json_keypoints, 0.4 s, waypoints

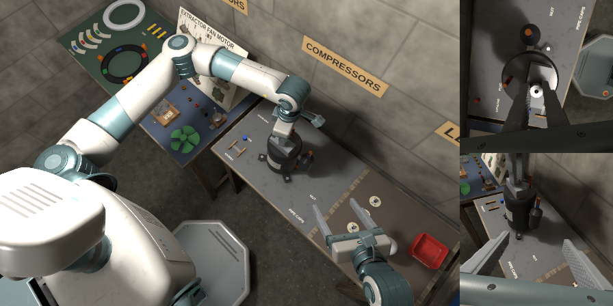R 507 -266 286, 47 64 -61, 80 -59 0, 96. L 590 -11 248, 0 0 -100, -94 -35 0, 21. Base. Camera 236 -220 1068, 22 34 -91, 70 -70 -10
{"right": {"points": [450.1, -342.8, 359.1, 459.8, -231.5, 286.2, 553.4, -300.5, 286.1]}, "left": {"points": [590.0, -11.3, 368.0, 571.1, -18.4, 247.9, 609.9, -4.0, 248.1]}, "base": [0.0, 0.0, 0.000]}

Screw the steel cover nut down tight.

{"right": {"points": [450.2, -343.1, 359.7, 460.1, -232.0, 286.7, 553.6, -301.2, 286.5]}, "left": {"points": [590.4, -8.2, 368.0, 582.3, -2.4, 248.0, 598.7, -14.4, 248.0]}, "base": [-0.5, -0.1, 0.000]}
